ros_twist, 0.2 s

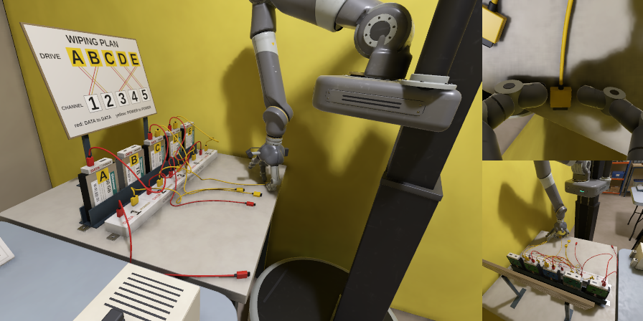R 332 -2 8, 5 -4 -100, 79 -62 6, 30, tips 0 -28 158, 30 124 157, 0 25 160, -30 125 157. Base. Camera -54 755 454, 52 -76 -39, -80 -59 8

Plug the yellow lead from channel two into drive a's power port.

twist: {linear: {x: 0.000, y: 0.000, z: 0.000}, angular: {x: 0.00, y: 0.00, z: 0.00}}
gripper: {position: 0.022}
thumb: {thumb_x: 0.000, thumb_y: 0.020, thumb_z: -0.002}
index: {index_x: 0.000, index_y: 0.000, index_z: 0.000}
middle: {middle_x: 0.000, middle_y: -0.024, middle_z: 0.001}
ring: {ring_x: 0.000, ring_y: 0.000, ring_z: 0.000}
cmd_vel: {linear: {x: 0.000, y: 0.000}, angular: {z: 0.00}}
